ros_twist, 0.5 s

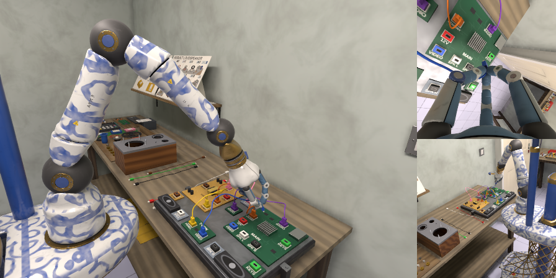R 506 -252 186, 43 -26 -87, 12 -93 34, 1, tips 0 -10 147, 8 4 147, -7 3 146. Base. Camera 17 -637 588, 57 75 -33, 80 -60 2

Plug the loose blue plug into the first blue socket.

twist: {linear: {x: -0.039, y: 0.128, z: -0.046}, angular: {x: 0.30, y: 0.78, z: 0.33}}
gripper: {position: 0.000}
thumb: {thumb_x: 0.000, thumb_y: 0.000, thumb_z: 0.000}
index: {index_x: 0.000, index_y: 0.000, index_z: 0.000}
middle: {middle_x: 0.000, middle_y: 0.000, middle_z: 0.000}
cmd_vel: {linear: {x: 0.000, y: 0.000}, angular: {z: 0.000}}
